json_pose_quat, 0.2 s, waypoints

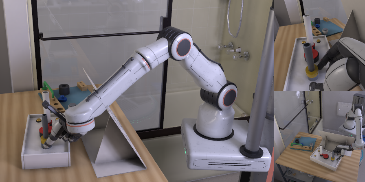R 706 190 92, 59 -14 -80, -22 -97 1, 24, tips 22 36 176, 21 100 178, 9 61 105, -14 58 94, -31 55 84. Base. Camera 402 1439 886, -1 -91 -42, -100 -1 4
{"arm": {"position": [0.706, 0.190, 0.092], "rotation": [0.040, 0.942, -0.106, 0.316], "gripper": 0.024, "thumb": [0.022, 0.036, 0.176], "index": [0.021, 0.100, 0.178], "middle": [0.009, 0.061, 0.105], "ring": [-0.014, 0.058, 0.094], "little": [-0.031, 0.055, 0.084]}, "base": [0.000, 0.000, 0.000]}

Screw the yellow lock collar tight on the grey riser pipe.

{"arm": {"position": [0.722, 0.171, 0.091], "rotation": [0.039, 0.942, -0.106, 0.315], "gripper": 0.022, "index": [0.021, 0.096, 0.178], "little": [-0.030, 0.055, 0.084]}}
